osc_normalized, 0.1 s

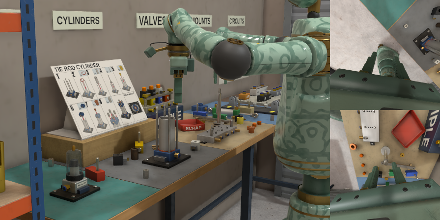R 418 -591 224, 0 1 -100, 100 -5 0, 36. L 426 264 287, 1 0 -100, 24 -97 1, 44. Base. Camera 134 1518 506, 25 -95 -20, -97 -26 0

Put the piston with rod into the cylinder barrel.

[0.010, -0.005, -0.034, 0.000, 0.000, 0.000, 0.39, 0.000, 0.000, 0.000, 0.000, 0.000, 0.000, 0.20, 0.000, 0.000, 0.000]
